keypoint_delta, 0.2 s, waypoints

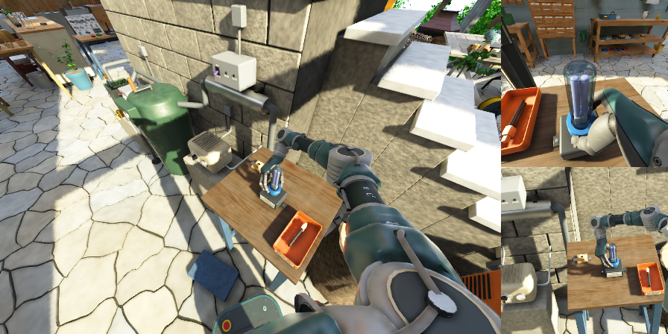R 100 605 415, 20 82 -54, -94 -1 -35, 50, tips 16 15 124, 24 79 125, 6 79 125, -10 42 56, -22 42 51. Base. Camera 688, 0 75 66, 100 0 0

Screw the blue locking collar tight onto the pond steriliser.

R525499504441498466462498515t502536490i498482496m499481494r500500500l501499501 B500500500
